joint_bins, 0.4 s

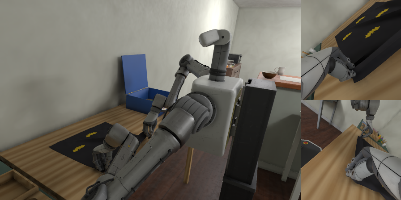R joints 88 69 -131 133 38 -8 22, 427 -171 821, 0 0 -100, 7 100 0, 0, tips 17 42 135, 26 52 135, 8 56 137, -11 52 131. L joints 20 54 -52 139 17 -86 69, 467 216 804, -8 0 -100, -99 6 8, 0, tips 17 -41 134, 26 -52 135, 5 -51 135, -11 -51 132. Torso joints 692. Base. Camera -94 855 1426, 44 -84 -31, -87 -49 7

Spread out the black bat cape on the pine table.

124 126 131 126 126 127 129 0 128 128 128 128 128 128 128 128 128 128 128 128 118 127 124 126 103 138 129 0 128 128 128 128 128 128 128 128 128 128 128 128 128 128 128 128
